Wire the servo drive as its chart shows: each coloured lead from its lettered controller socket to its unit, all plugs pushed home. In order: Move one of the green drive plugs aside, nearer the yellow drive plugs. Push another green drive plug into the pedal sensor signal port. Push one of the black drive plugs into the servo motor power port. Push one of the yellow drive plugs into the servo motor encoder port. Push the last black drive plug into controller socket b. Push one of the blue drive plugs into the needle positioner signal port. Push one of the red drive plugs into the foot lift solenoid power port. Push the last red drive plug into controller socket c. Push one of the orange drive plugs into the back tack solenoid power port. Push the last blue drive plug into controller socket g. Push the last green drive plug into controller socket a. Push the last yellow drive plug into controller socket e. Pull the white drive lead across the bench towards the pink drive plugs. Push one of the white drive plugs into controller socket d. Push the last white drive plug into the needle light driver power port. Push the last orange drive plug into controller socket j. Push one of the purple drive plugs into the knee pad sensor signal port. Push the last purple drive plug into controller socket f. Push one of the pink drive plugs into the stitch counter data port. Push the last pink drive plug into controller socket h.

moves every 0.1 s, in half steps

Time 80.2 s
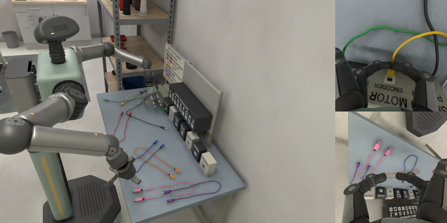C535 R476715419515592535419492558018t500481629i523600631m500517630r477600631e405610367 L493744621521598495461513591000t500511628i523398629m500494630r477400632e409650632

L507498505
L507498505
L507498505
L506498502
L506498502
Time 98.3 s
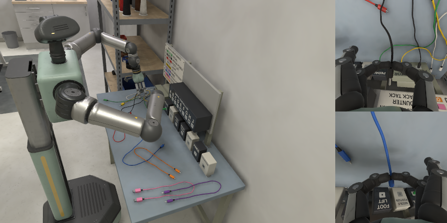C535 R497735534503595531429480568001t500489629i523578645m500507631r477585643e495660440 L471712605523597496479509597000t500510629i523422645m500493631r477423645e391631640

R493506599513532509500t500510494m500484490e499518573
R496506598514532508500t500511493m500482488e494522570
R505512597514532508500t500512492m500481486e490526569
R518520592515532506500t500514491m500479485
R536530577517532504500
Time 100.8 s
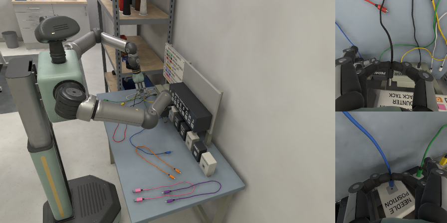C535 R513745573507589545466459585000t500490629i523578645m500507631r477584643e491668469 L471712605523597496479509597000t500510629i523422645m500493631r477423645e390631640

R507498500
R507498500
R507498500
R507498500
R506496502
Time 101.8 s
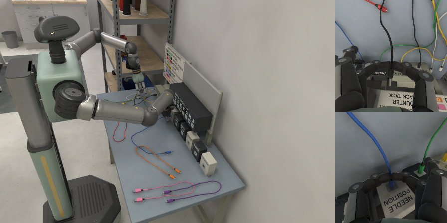C535 R516745575506589545466459585000t500490629i523578645m500507631r477584643e490667472 L471712605523597496479509597000t500510629i523422645m500493631r477423645e391631640

R516496502
R518496503
R519496504
R521496505
R521494505
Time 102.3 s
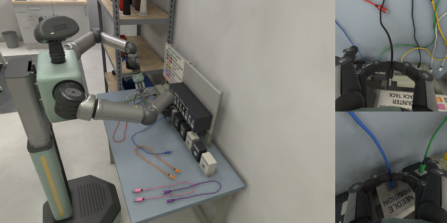C535 R518745575506589545466460585000t500490628i523578645m500507630r477584643e490667474 L471712605523597496479509597000t500510629i523422645m500493631r477423645e391631640

R525494506
R529494508
R533494509
R503500500500500500500
R501500498
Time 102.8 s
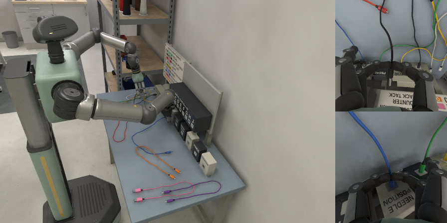C535 R518745575506589545466460585000t500490628i523578645m500507630r477584643e489667475 L470712605523597496479509597000t500510629i523422645m500493631r477423645e391631640

hold
hold
hold
hold
hold
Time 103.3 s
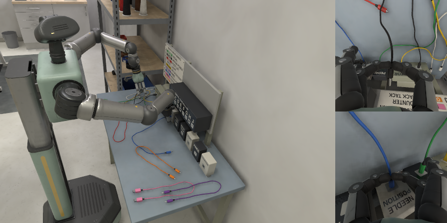C535 R518745575505589545466460585000t500490628i523578645m500507630r477584643e490667474 L471712605523597496479509597000t500510629i523422645m500493631r477423645e391631640

R500498497
hold
hold
hold
R498498496
hold
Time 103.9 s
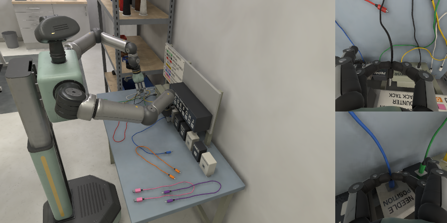C535 R518745575506589545466460585000t500490628i523578645m500507630r477584643e490667474 L471712605523597496479509597000t500510629i523422645m500493631r477423645e391631640

hold
R498498499
Rt500513492r500505497
R501498498t500508494i500507497m500485490
R503500500t500500498i500516491m500498496r500510493
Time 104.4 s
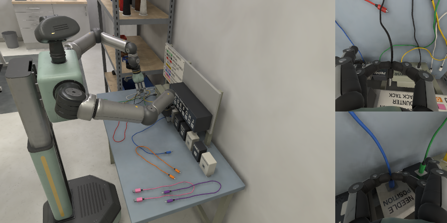C535 R518745575505589545466460585000t500490628i523579645m500507630r477586642e490667474 L471712605523597496479509597000t500510629i523422645m500493631r477423645e390631640

Rt500493501m500508500r500513491
Rt500493501i500516490m500509500
Rt500493501i500512491m500509501r500510493
R500498497i500509493m500505501
Rt500499500m500501500r500504496
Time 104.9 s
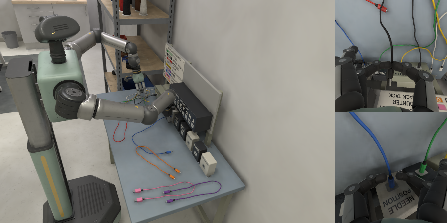C535 R518746575505589545466460585017t500482629i523601631m500517631r477598633e489667475 L471712605523597496479509597000t500510629i523422645m500493631r477423645e390631640

Rr500505496
Ri500501499
hold
R498496496
R498494496
R499494494
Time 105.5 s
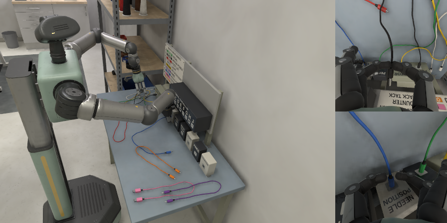C535 R518745575505589545466460585016t500482629i523602629m500516630r477603629e490667474 L471712605523597496479509597000t500510629i523422645m500493631r477423645e390631640

R497490493
R497478488
R491464479
R466456466498496499500
R441454453498492496500
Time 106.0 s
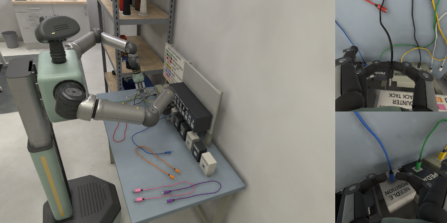C535 R517740572506589544465460585016t500482629i523602629m500516630r477603629e492665468 L471712605523597496479509597000t500510629i523422645m500493631r477423645e390631640

R439464434496490495500
R452476416495488494500
R468482403495488494500
R481484396493488495500e506486413
R490486394493488495500e501482412
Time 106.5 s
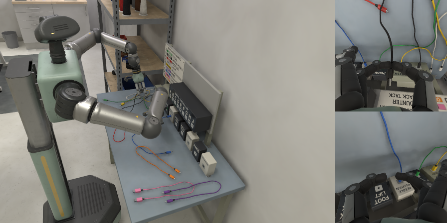C535 R504732551507591542455466582016t500482629i523602629m500516630r477603629e495664445 L471712605523597496479509597000t500510629i523422645m500493631r477423645e390631640

R492486394495488497500e495480410
R493484397496488495500e488484410
R492484394495488494500e482484408
R491486395495490494500e477482412
R491486395496490495500
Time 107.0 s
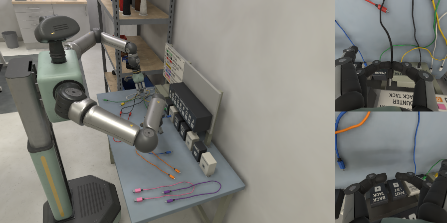C535 R502728519508592538443473578016t500482629i523602629m500516630r477603629e490659419 L471712605523597496479509597000t500510629i523422645m500493631r477423645e390631640

R491484395496490495500
R490484397496490495500
R487484397496488495500
R487486397496490492500
R486486396496490492500
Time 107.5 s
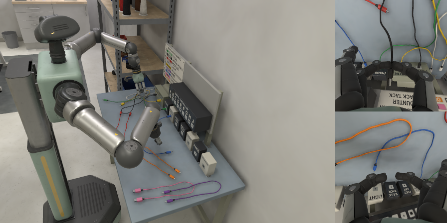C535 R499724491510593536434479572016t500482629i523602629m500516630r477603629e477652393 L471712605523597496479509597000t500510629i523422645m500493631r477423645e391631640

R486486396496490495500
R486484396497490493500
R483484397497490493500
R482484398497490493500
R482486398497490493500
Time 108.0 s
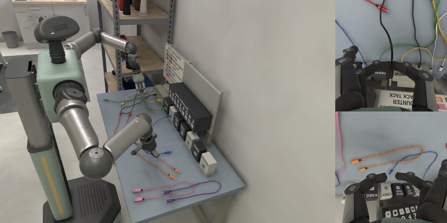C535 R495720462513593535426485566016t500482629i523602629m500516630r477603629e453640373 L471712605523597496479509597000t500510629i523422645m500493631r477423645e391631640

R476486399497490493500e398458454
R468486401499490494500e391458464
R457488405498492496500e389456470
R446490407498494496500 L500496497
R442488416499494494500 L508492479
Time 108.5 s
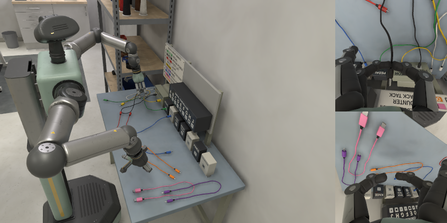C535 R485716436515593535421490560016t500482629i523602629m500516630r477603629e422627363 L471712605523597496479509597000t500510629i523422645m500493631r477423645e391631640

R442490419500494497500 L519488457
R459492434498496499500 L532480434500498503500e567466469
R476494448498498499500 L543474420498494506500e583442453
R489498470 L547470413499490509500e588442442
L547470411497488510500e589446431
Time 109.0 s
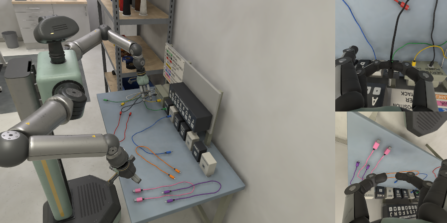C535 R476715420516592535418492557016t500482629i523602629m500516630r477603629e402620364 L481706586519598496475508596000t500510629i523422645m500493631r477423645e409621630

L549476414496488512500e585458426
L557482420495488511500e583466419
L568500443495488511500e578480415
L577514469496490509500
L565524492498494506500
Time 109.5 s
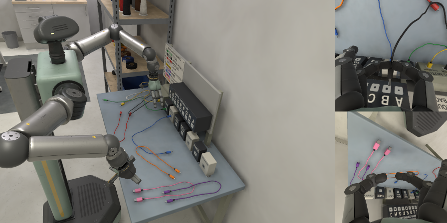C535 R476715420515592535419492557016t500482629i523602629m500516630r477603629e402620364 L498705568508599494463509593000t500510629i523422645m500493631r477423645e431614609

R499496502 L545524510
L519514511
L503502507500500497500
L496498502
hold
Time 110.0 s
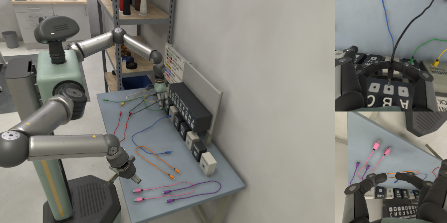C535 R476715420515592535419492557016t500482629i523602629m500516630r477603629e402620364 L505708570507600494462509592000t500510629i523422645m500493631r477423645e435617605

hold
L502498501499500502500
L505498503497500505500
L505498506497500505500
L505498506498500506500
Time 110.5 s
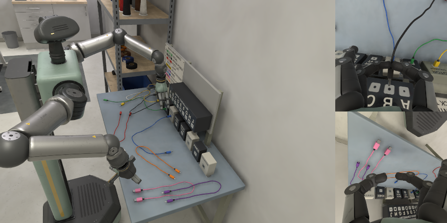C535 R476715420515592535419492557016t500482629i523602629m500516630r477603629e402620364 L506708570505600492462509592000t500510629i523422645m500493631r477423645e436617603

L507498505498500506500
L507498505498500506500
L507498505498500506500
L505496506497500505500
L504498505
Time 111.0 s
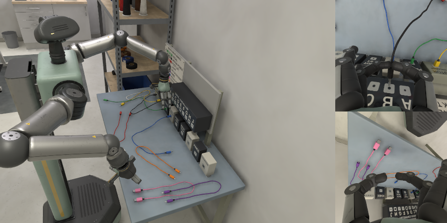C535 R476715420515592535419492557016t500482629i523602629m500516630r477603629e402620364 L508708571499599490461509592000t500510629i523422645m500493631r477423645e439618598

L505498506
L507498505
L505498503
L505498503
L505498503
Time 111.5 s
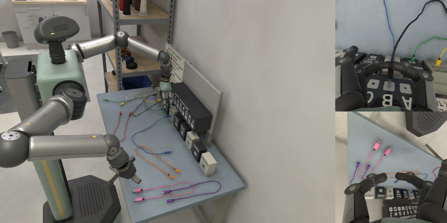C535 R476715420515592535419492557016t500482629i523602629m500516630r477603629e402620364 L510708572499599489461509592000t500510629i523422645m500493631r477423645e441619596

L503498502
hold
hold
hold
L501498506502500497500
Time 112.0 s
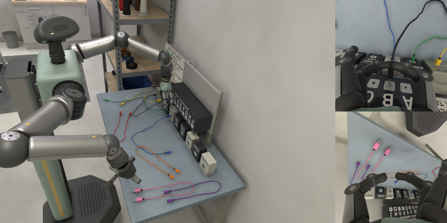C535 R476715420515592535419492557016t500482629i523602629m500516630r477603629e402620364 L511708572499599490461509592000t500510629i523422645m500493631r477423645e441619595

L503496507506498492500
L504494508505498489500
L506492509505498486500
L509494509505498486500
L510494507506498485500
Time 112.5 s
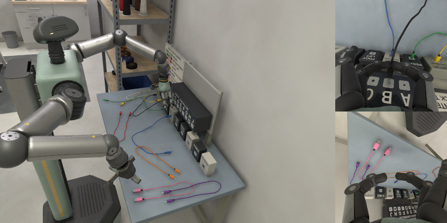C535 R476715420515592535419492557016t500482629i523602629m500516630r477603629e402620364 L511708573507600494461508592000t500510629i523422645m500493631r477423645e438618600

L514492508504498488500
L519492508
L522492511501500496500
L525492513
L528492515
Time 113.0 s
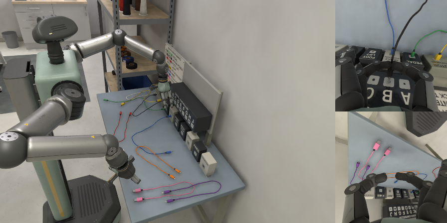C535 R475714419516592535419492557016t500482629i523602629m500516630r477603629e402620364 L511708573511599496462508592000t500510629i523422645m500493632r477423645e437618601

L533492516
L503502502500500500500
hold
hold
hold
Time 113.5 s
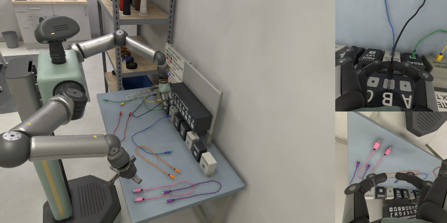C535 R476715420515593535419492557016t500482629i523602629m500516630r477603629e403620364 L512709573510599496462508592000t500510629i523422645m500493631r477423645e438619602

hold
hold
hold
hold
L493496500
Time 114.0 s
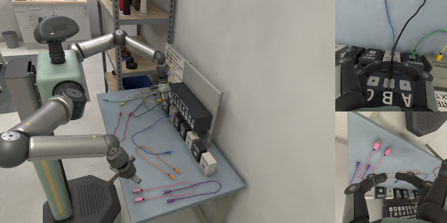C535 R476715420515592535419492557016t500482629i523602629m500516630r477603629e402620364 L512709573511599496462508592000t500510629i523422645m500493631r477423645e437618602

L482494497
L476498495498500503500
L477500494494500508500
L480500493495500511500
L483498493495500511500
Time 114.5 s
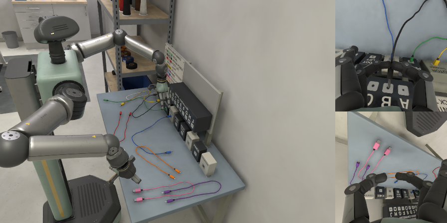C535 R476715420515592535419492557016t500482629i523602629m500516630r477603629e402620364 L507709571505600493461508592000t500510629i523422645m500493631r477423645e437618603

L485498494493500513500
L487500498495500511500
L490500500
L494498501499500502500
hold
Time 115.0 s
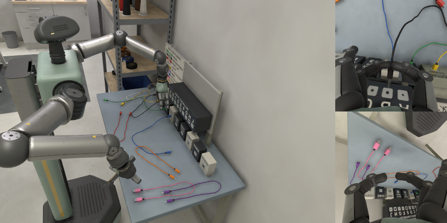C535 R476715420515592535419492557016t500482629i523602629m500516630r477603629e402620364 L505709570499599490461509591000t500510629i523422645m500493631r477423645e438619601

hold
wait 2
L496500502
L495500504
hold
hold
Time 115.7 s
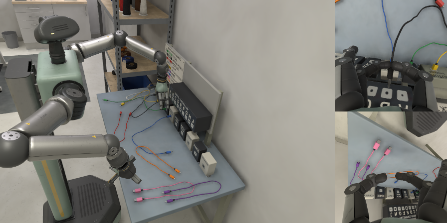C535 R476715420515592535419492557016t500482629i523602629m500516630r477603629e402620364 L505709570499599490461509591000t500510629i523422645m500493631r477423645e438619602

hold
L502498501
L506500502
L506500502
L505500503
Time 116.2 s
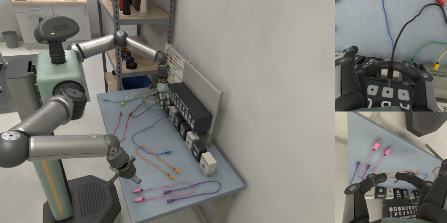C535 R476715420515592535419492557016t500482629i523602629m500516630r477603629e402620364 L506709571499599490461509591000t500510629i523422645m500493631r477423645e438619600

L507498505
L505498503
L506500502
L506500502
L506498502
